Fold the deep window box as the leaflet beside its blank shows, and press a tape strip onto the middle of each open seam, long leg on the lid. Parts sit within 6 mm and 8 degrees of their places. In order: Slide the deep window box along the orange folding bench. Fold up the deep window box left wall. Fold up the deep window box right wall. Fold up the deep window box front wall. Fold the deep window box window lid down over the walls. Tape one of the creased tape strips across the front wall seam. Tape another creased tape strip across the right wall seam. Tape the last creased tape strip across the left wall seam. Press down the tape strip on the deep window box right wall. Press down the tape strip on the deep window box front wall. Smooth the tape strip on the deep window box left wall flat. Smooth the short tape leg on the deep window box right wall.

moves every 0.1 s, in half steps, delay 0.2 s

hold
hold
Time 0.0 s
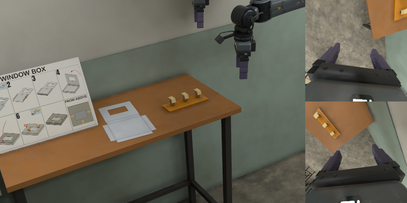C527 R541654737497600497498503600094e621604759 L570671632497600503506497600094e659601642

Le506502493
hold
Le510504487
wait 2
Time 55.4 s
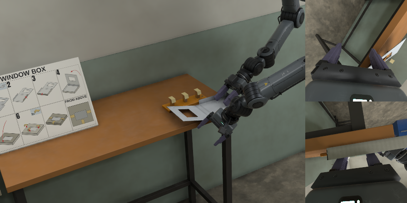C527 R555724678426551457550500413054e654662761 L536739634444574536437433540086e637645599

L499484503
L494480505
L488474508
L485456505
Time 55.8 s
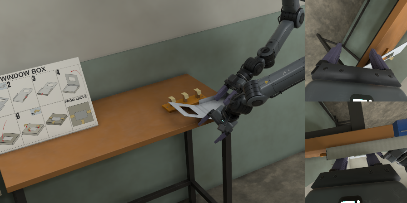C527 R555724678426551457550500413054e654662761 L537735634445574539439433543085e638644595

L484438503
L489422509e503476457
L497414519503500503500e511480451
L515416528504502505500
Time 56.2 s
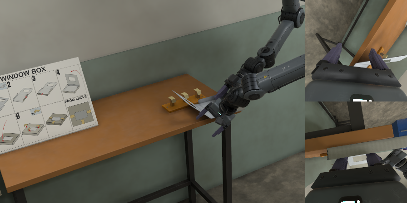C527 R555724677426551457550499413054e654662761 L534727635446575538439434543084e637641591

L530420537505502506500
L547432542505502506500
L558444546505500506500
L563458548504500505500
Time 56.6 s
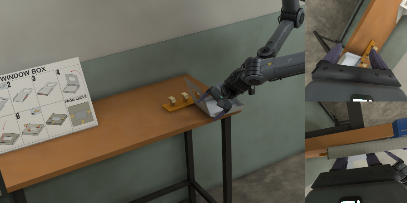C527 R555724677426551457550499413054e654662761 L539708639443572540441431542084e645639577

L563472548506502504500
L538488527
L515498504
hold
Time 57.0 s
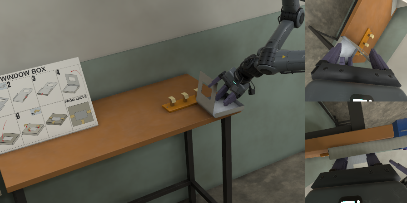C527 R555724678426551457550500413054e654662761 L550700648441569542443428539086e652641573

hold
L525498511501506502500
L541494519502512504500
L536496517
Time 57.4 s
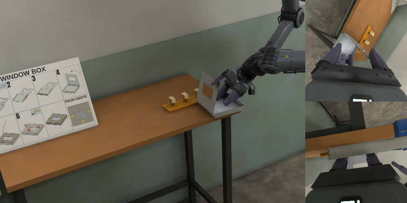C527 R555724678426551457550500413054e654662761 L552699648441569542444427539086e653641573

L518502512
L514508511
L517512510501504502500
L520516506494510505500
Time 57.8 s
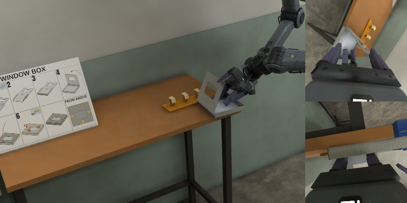C527 R555724678426551457550500413054e654662761 L558699652442567545447426541086e657643571

L519518503487516510500
L515518500479524516500
L515520500472530521500
L515522500471534524500
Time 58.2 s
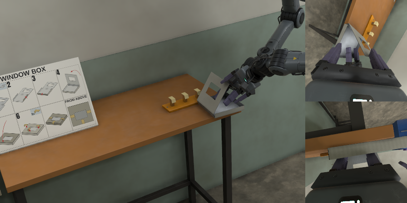C527 R555724678426551457550500413054e654662761 L562701653442567547453426548086e659643570

L516524502471534524500
L515524504472530521500
L515524504477524517500
L511516504489514509500
